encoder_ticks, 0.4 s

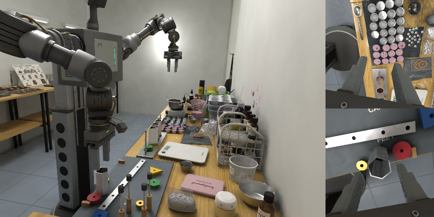R joints 102 68 -125 108 -66 -2 -57, 418 -489 120, 0 0 -100, 8 -100 0, 53. L joints 146 49 -131 129 -72 29 -118, 399 350 371, 0 0 -100, 98 -18 0, 40. Torso joints 757. Base. Camera 803 -1037 461, -31 92 -24, 95 32 4
3214,2819,623,3272,1298,2021,1402,53,3709,2604,557,3517,1224,2381,700,40,757,0,0,2048

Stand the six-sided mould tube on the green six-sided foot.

3126,2809,655,3242,1339,1991,1384,53,3712,2604,557,3516,1222,2384,699,40,756,0,0,2048
